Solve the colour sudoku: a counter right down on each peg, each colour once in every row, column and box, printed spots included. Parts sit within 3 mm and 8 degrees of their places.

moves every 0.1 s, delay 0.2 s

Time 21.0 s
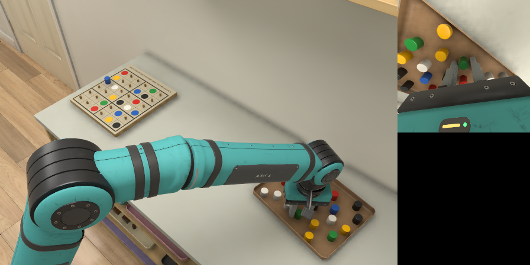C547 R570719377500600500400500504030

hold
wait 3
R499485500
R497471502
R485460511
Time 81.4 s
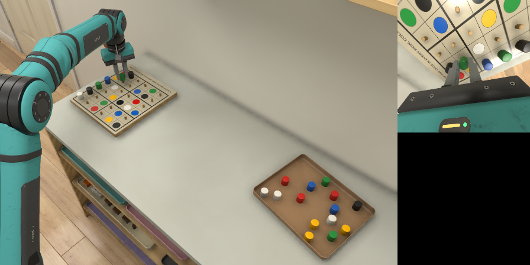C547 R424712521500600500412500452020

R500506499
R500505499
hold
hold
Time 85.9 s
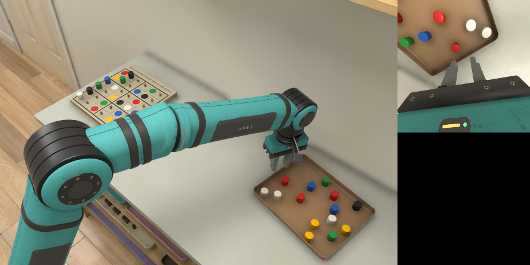C547 R561708409500600500405500468030

hold
hold
hold
R500508500
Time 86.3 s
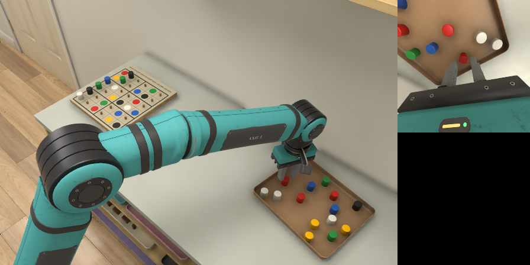C547 R565713405499600500405500468030

R500516499
R500519499
R499515499
R499508500
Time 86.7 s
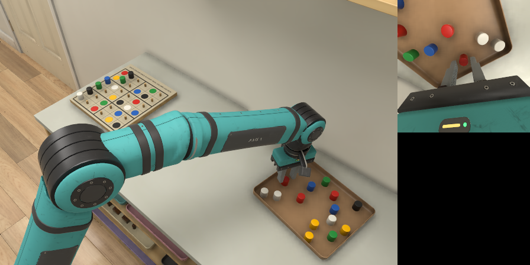C547 R565715405500600500405500468030

R499503500
hold
R499499499500500499482
hold
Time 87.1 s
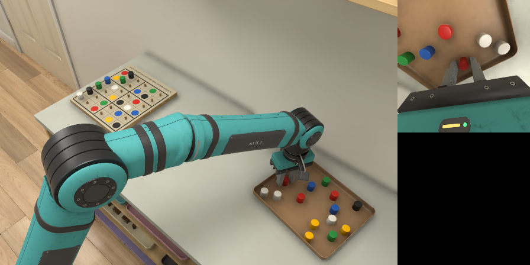C547 R565720405500600500405500468030

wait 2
R500499500
hold
R500499500500500500490
hold
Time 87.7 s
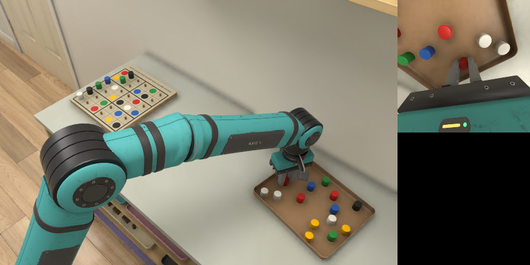C547 R565720405500600500405500468020

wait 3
R499484499
R496470501
R483460510
R467460520
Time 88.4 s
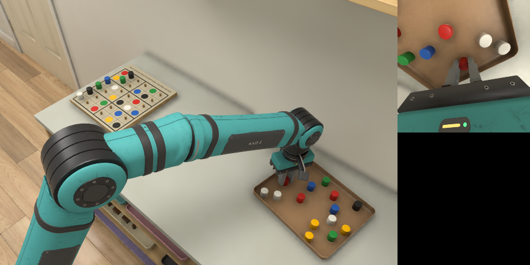C547 R565720405500600500405500468020

R452470531
R443482536
R439492539500499501500
R438497539
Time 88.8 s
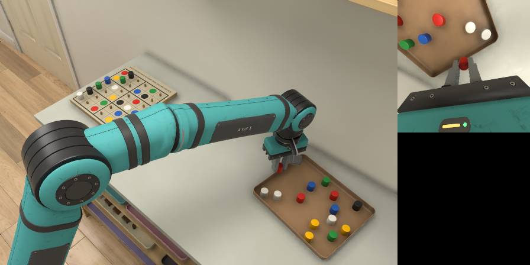C547 R557707410501600500405501468020

R438498539
R437498539
R437498539
R437498539501499500500
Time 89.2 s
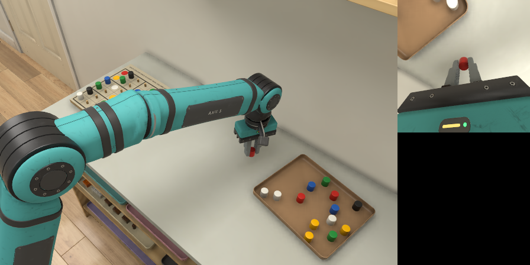C547 R540705422500600499405500468020

R437499539
R437499539
R438498540
R438499539
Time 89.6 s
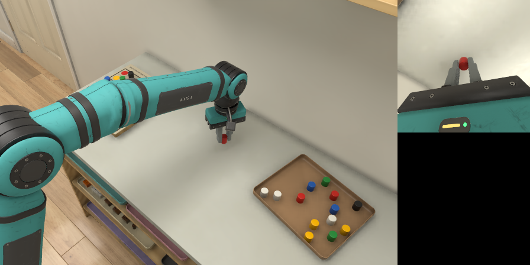C547 R516705437501600500406500467020

R438499539500499501500
R437499539
R437498539
R437498539
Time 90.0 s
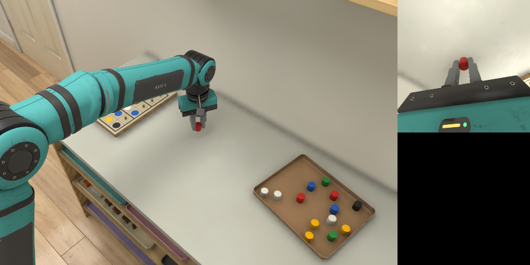C547 R496706450501600500406501467020

R438498540
R438499540501499501500
R438499540
R437499539
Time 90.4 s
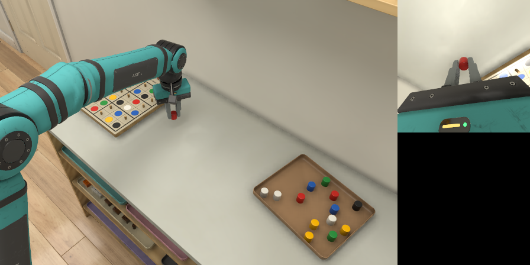C547 R475705463501600499406500466020

R437498539501499500500
R437498539
R437498540
R437499540
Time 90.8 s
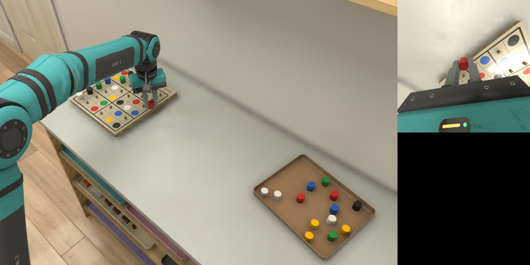C547 R458706474500600499406500465020

R438499540500499501500
R438499539
R440500538
R443502535
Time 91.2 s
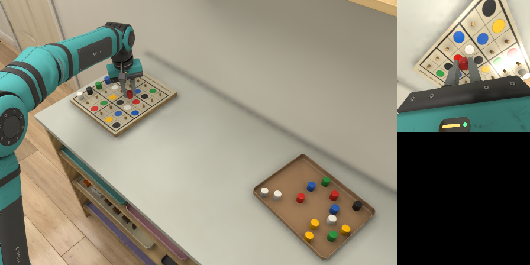C547 R434706489501600500407501464020

R452505529
R463508522
R478506513
R489503506
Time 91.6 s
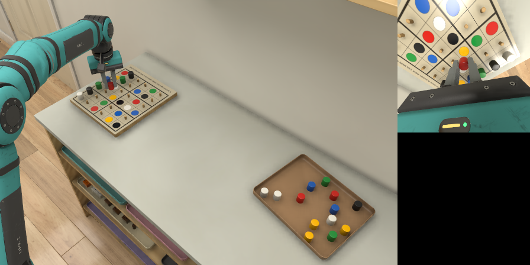C547 R416707501500600499407500464020

hold
hold
hold
hold
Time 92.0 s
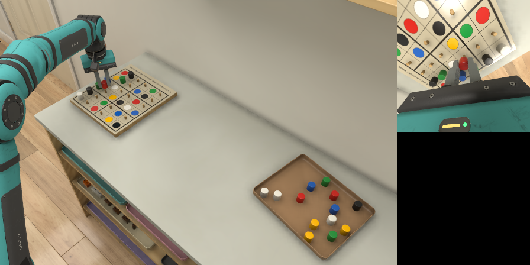C547 R410709505500600500407500464020

hold
hold
R500498498
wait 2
R500500499
R500502498
R500504498
R499505498
R499505498
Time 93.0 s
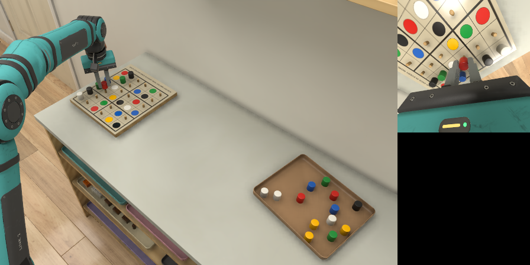C547 R410709505500600500407500464020

R499506499
R500506499
R500506499
R500506498
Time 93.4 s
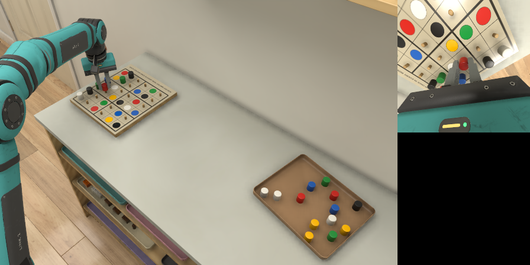C547 R410711504500600500407500464020

R500506499
R500506499
R500505499
hold
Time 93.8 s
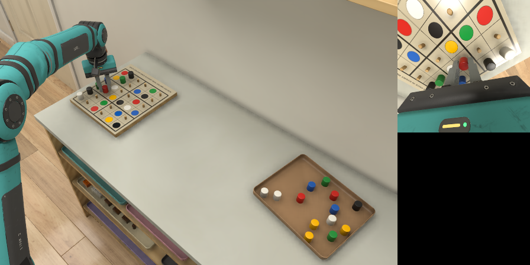C547 R410714504500600500407500464020

hold
hold
R500500499500499500510
hold
hold
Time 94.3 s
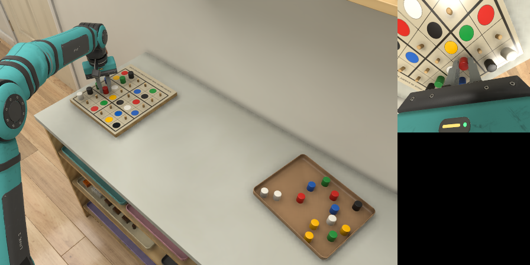C547 R410715504500600500407500464020

hold
R500490498
R501477498
R511469490
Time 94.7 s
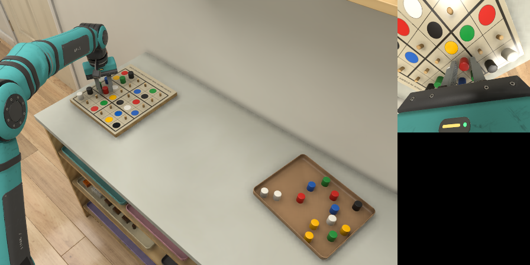C547 R410715504500600500407500463030

R527470477
R542479464
R551488457
R554493455
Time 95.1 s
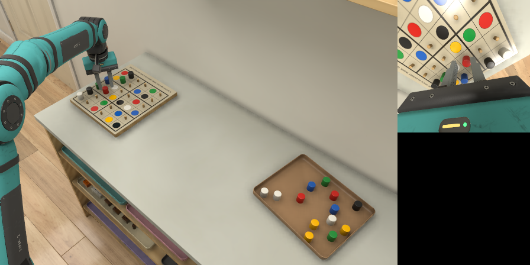C547 R414708502500600500407500463030

R555497454
R555498453
R556498453500499499500
R556498453
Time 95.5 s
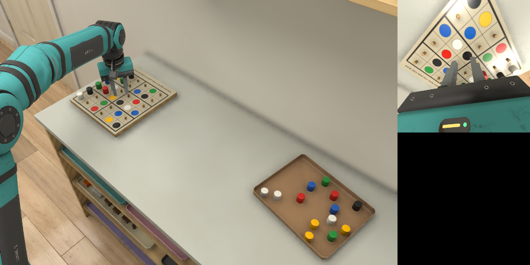C547 R428705490499600500407499463030

R556498453
R556499453
R556498453
R556498453
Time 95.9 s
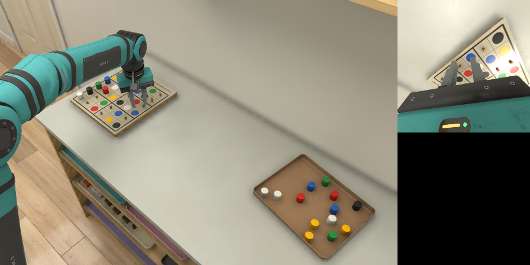C547 R449705473500600500407500462030

R556498453
R556499453500499499500
R556499453
R556499453
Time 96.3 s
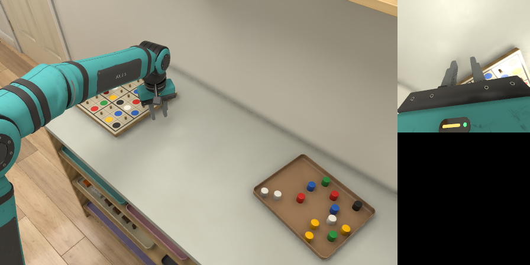C547 R468705458500600500407500462030

R556499453
R556498453
R556498454499499500500
R556498454
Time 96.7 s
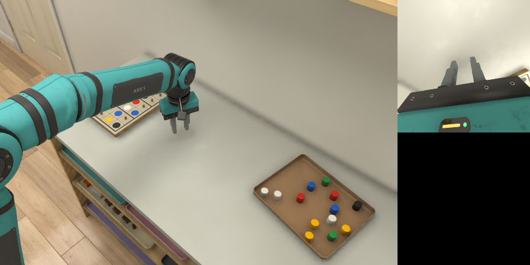C547 R487705443500600501408500461030

R557498454
R557498453
R557498453
R556499453
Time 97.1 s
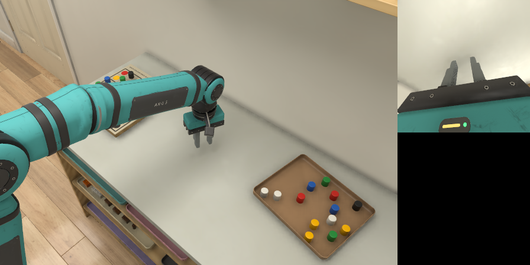C547 R503705430499600500408499461030

R556499453500499499500
R556499453
R557498453
R557498454
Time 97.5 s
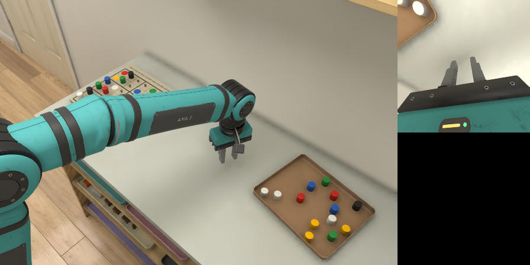C547 R524705413499600500408500460030

R557499454
R556499454
R556499453499499499500
R556500454
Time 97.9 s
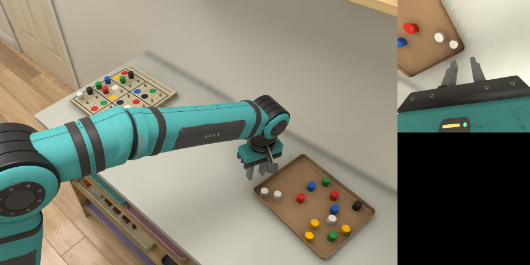C547 R540705400500600501408500460030

R556501454
R555504455
R552509457
R544514463
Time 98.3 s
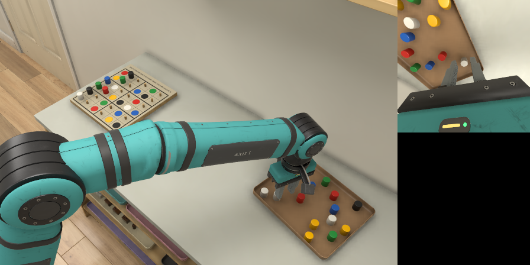C547 R561705383500600500409500459030

R533520473
R520519483
R509512492
hold
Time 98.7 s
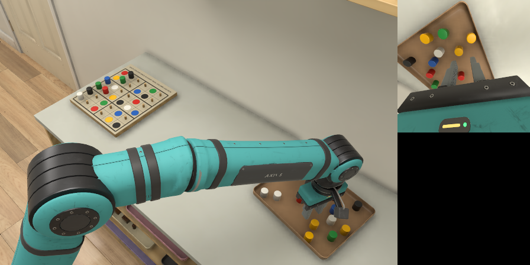C547 R577710371500600500409500459030

hold
hold
hold
hold
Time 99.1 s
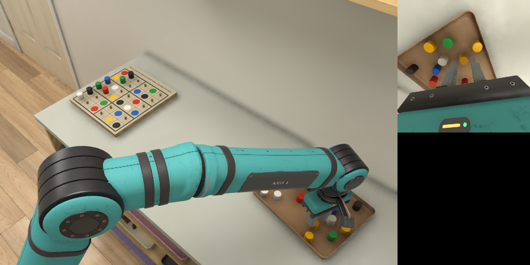C547 R579713369500600500409500459030

R499499501
hold
R499499501
R499499501
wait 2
R499507500
R498515500
R498518500
R499515500
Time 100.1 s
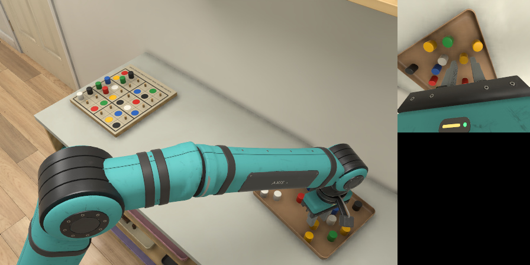C547 R579714369500600500409500459030

R499508500
hold
hold
R499499500500499500482
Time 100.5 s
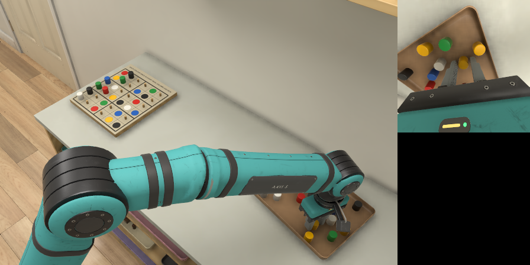C547 R579719369500600500409500459030

hold
hold
hold
hold
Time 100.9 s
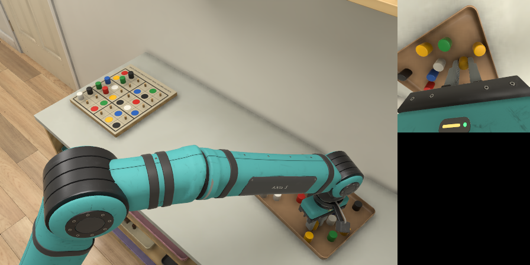C547 R579720369500600500409500458020

hold
R499485500
R496471502
R484460511
R469459522
R455470533500501500500
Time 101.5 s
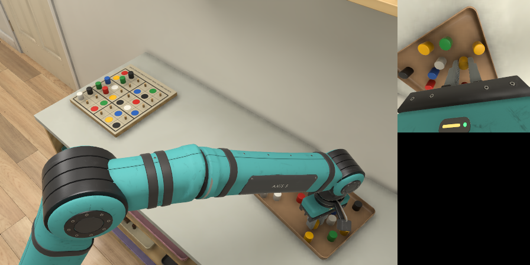C547 R579716369500600500409500458020

R446482539
R442492542
R441496542
R440498543
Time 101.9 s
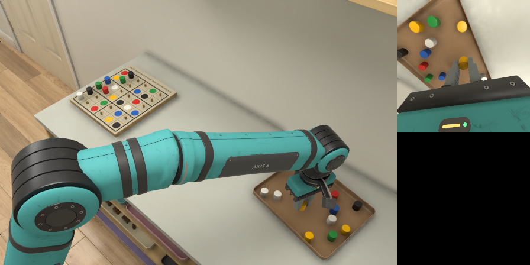C547 R569706376501600500409500459020

R440498543
R440498543
R440499543501501501500
R440499542
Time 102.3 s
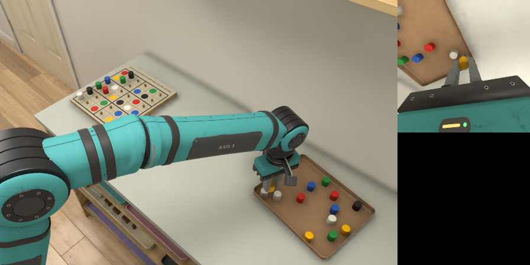C547 R548705392501600500409501459020

R440499542
R440499542
R440498543
R441499543
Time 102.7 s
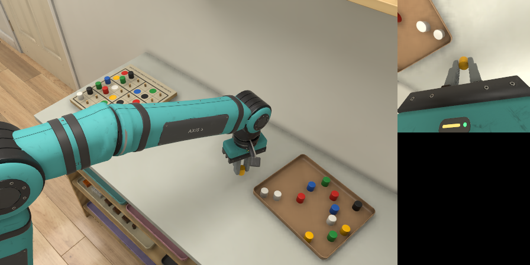C547 R531705405500600500408500460020

R441498543500501500500
R441499543
R440499542
R440499542
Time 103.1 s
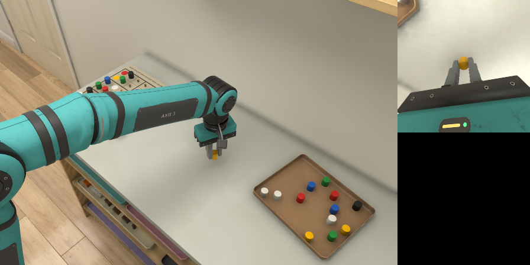C547 R509705420501600500408500460020

R440498542
R441498543
R441498543501501501500
R441499543
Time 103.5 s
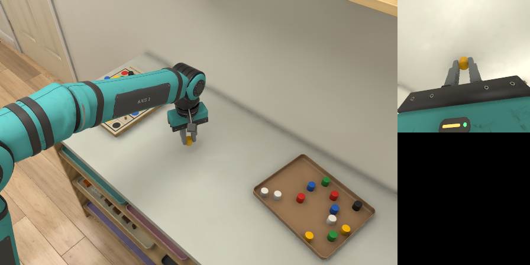C547 R489705434501600499408500461020

R441499542
R441498542
R441498542
R441499543
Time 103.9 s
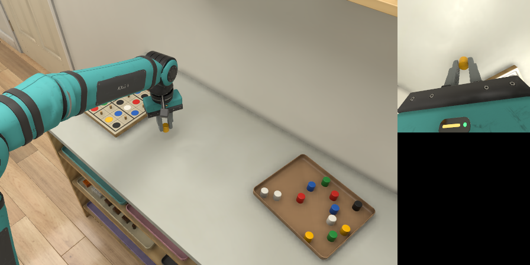C547 R470705449500600499408500462020

R440499543
R440499543501501500500
R440498543
R441499543
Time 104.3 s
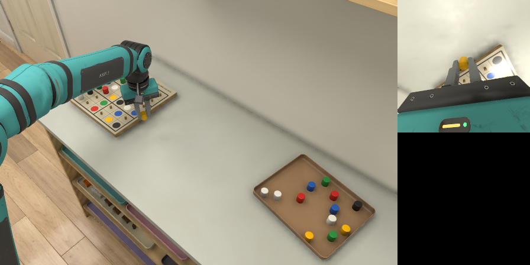C547 R450705463500600499408500462020

R441498543
R441499542
R441499542500501501500
R442500541
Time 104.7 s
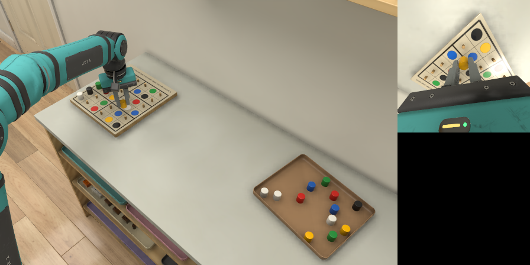C547 R431705477501600500407501462020

R446502539
R454505532
R465508524
R479507514
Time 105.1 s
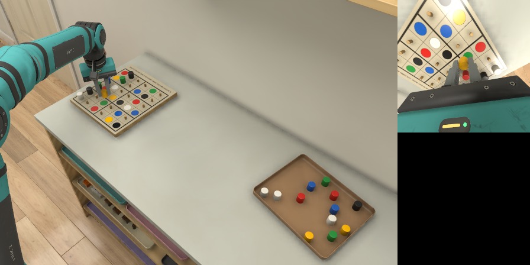C547 R412706490501600499407500463020

hold
hold
hold
hold
